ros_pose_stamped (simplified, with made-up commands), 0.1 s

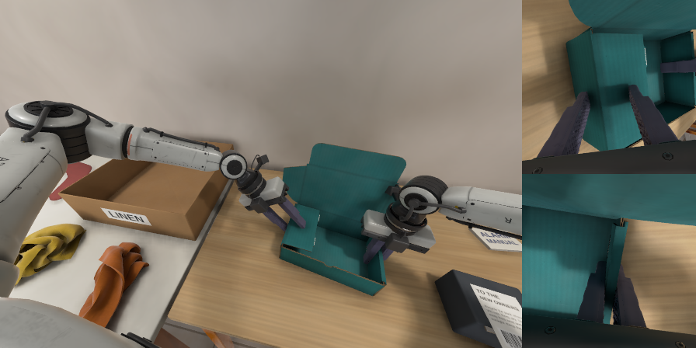R 489 -176 16, 0 0 -100, -3 -100 0, 10. L 480 56 78, 14 -61 -78, -2 -79 62, 54. Base. Camera 150 31 513, 74 28 -61, 36 -93 0
right_pose: {position: {x: 0.4887, y: -0.1761, z: 0.0164}, orientation: {x: 1.000, y: -0.016, z: 0.000, w: 0.000}}
right_gripper: {position: 0.0096}
left_pose: {position: {x: 0.4801, y: 0.0563, z: 0.0781}, orientation: {x: 0.942, y: 0.013, z: 0.069, w: 0.327}}
left_gripper: {position: 0.0537}
base: {forward: 0.0000, left: 0.0000, turn_left: 0.000}

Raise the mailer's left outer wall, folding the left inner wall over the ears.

right_pose: {position: {x: 0.4885, y: -0.1756, z: 0.0165}, orientation: {x: 1.000, y: -0.015, z: 0.000, w: 0.000}}
right_gripper: {position: 0.0088}
left_pose: {position: {x: 0.4827, y: 0.0527, z: 0.0719}, orientation: {x: 0.961, y: 0.003, z: 0.045, w: 0.273}}
left_gripper: {position: 0.0536}
base: {forward: 0.0002, left: -0.0001, turn_left: 0.000}
